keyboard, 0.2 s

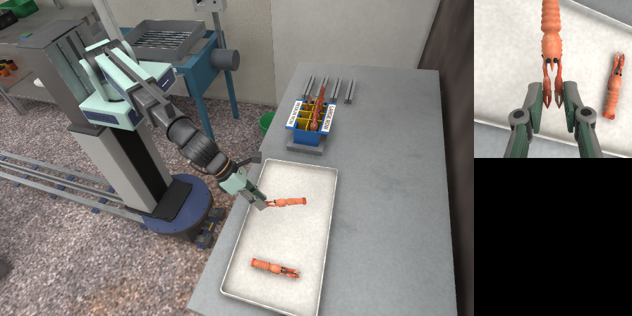R -35 679 455, 58 79 -21, -1 -25 -97, 21. Base. Camera 799, -11 73 67, 99 15 0

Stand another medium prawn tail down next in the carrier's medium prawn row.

> d8 r34 w39 k10 q12 j2 x4
